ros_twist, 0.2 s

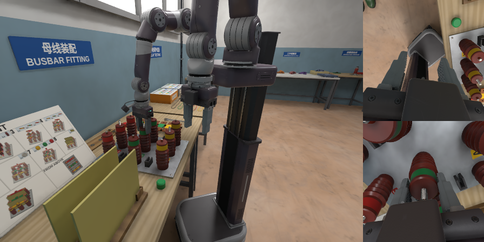R 413 -17 981, 0 0 -100, -65 76 0, 47. L 271 327 1136, 1 1 -100, 56 -83 0, 56. Base. Camera 450 766 1351, -26 -88 -39, -96 28 1

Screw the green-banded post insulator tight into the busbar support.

right_twist: {linear: {x: -0.001, y: 0.000, z: -0.004}, angular: {x: -0.01, y: 0.01, z: -0.01}}
right_gripper: {position: 0.057}
left_twist: {linear: {x: 0.000, y: 0.000, z: 0.000}, angular: {x: 0.00, y: 0.00, z: 0.00}}
left_gripper: {position: 0.056}
cmd_vel: {linear: {x: 0.000, y: 0.000}, angular: {z: 0.00}}
